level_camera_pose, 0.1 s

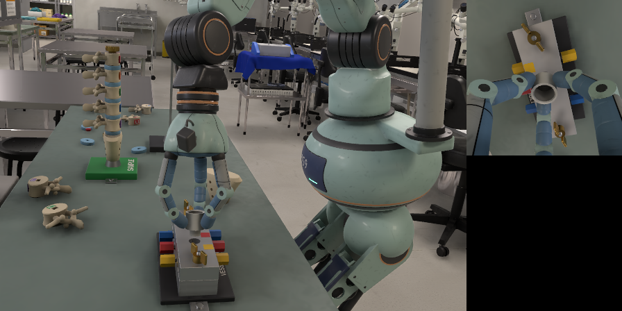R -32 289 594, 5 97 -24, -82 18 55, 22, tips 0 -19 146, 17 9 146, -16 9 147. Base. Camera 378, 2 31 95, 100 -8 0
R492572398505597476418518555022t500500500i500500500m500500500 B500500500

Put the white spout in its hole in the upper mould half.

R492574399505597475418518554008t500509496i489494495m512494495
